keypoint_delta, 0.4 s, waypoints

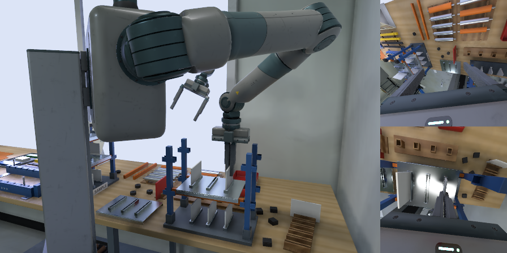R 144 323 903, -1 100 0, 93 1 -36, 4. L -33 148 1306, -48 86 -18, 85 41 -33, 128. Base. Camera 1342, 0 17 99, 100 0 0

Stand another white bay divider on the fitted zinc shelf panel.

R500509500504501499495501502 L500500500 B500500500
